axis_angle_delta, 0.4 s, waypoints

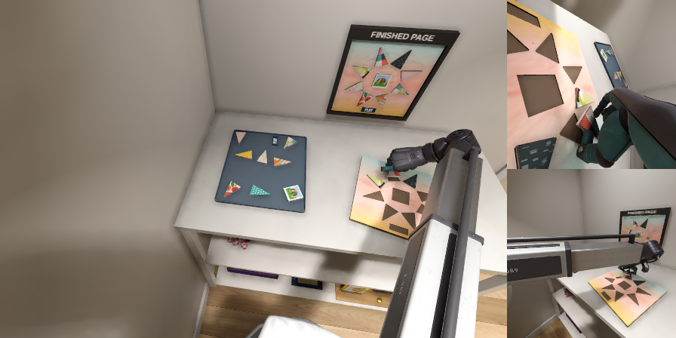R 767 27 38, 31 17 -94, -53 85 -2, 10, tips 18 26 104, 18 70 105, 7 33 70, -8 29 64, -17 31 57. Base. Camera 21 206 770, 55 29 -78, 48 -88 0

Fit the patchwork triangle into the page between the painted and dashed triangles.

position: 0.7 -1.5 -1.4; rotation: 0.09 0.00 1.00 3.4; gripper: 0.0; thumb: 0.0 0.3 -0.2; index: 0.1 -0.5 -0.2; middle: 0.0 -0.1 0.1; ring: 0.0 0.0 -0.1; little: 0.1 0.0 0.1
base: 0.0 0.0 0.0
